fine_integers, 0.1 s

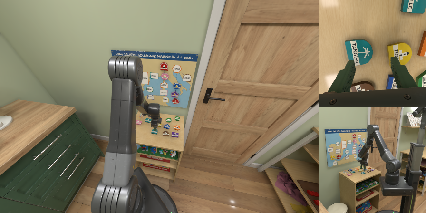R 351 -401 51, 10 -12 -99, 61 -78 15, 58. Base. Head -40 40. Camera -104 -57 742, 59 -49 -64, -64 -77 0
35141,-40145,5133,28306,9819,828,5759,0,0,0,-6987,6942

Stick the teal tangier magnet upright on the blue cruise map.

34989,-38577,4375,29355,10319,135,5759,-14,-6,0,-6978,6941
